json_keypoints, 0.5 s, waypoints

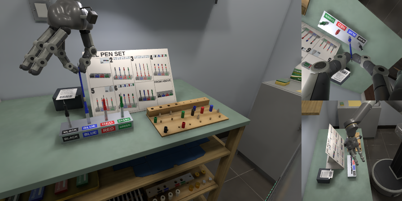R 682 81 259, -1 6 -100, -27 96 6, 0, tips 0 -13 177, 30 125 157, 0 10 177, -30 125 157. Camera 169 194 389, 69 -56 -46, -62 -79 3
{"arm": {"points": [683.7, 73.8, 378.9, 684.7, 71.0, 258.5, 679.4, 90.2, 259.7], "thumb": [0.0, -13.4, 176.6], "index": [30.3, 124.6, 156.8], "middle": [0.0, 9.7, 177.4], "ring": [-30.3, 124.5, 156.8]}}

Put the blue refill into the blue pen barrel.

{"arm": {"points": [684.7, 74.3, 323.1, 685.7, 71.6, 202.7, 680.4, 90.9, 203.9], "thumb": [0.0, -2.1, 171.5], "index": [30.3, 124.7, 156.7], "middle": [0.0, -7.4, 169.4], "ring": [-30.3, 125.2, 157.4]}}
